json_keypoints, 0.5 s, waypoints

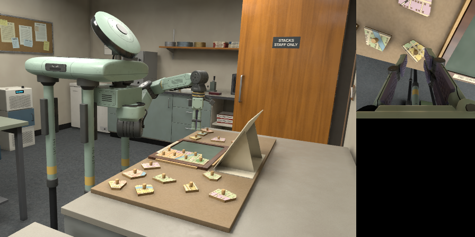R 463 245 84, 0 0 -100, 28 -96 0, 34. Base. Camera 950 -1096 403, -40 90 -20, 91 41 4
{"arm": {"points": [462.9, 245.1, 203.9, 455.2, 270.9, 83.9, 470.2, 219.3, 83.9]}, "base": [0.0, 0.0, 0.000]}

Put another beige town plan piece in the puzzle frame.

{"arm": {"points": [463.2, 246.3, 165.1, 457.4, 265.9, 45.1, 468.9, 226.4, 45.2]}}
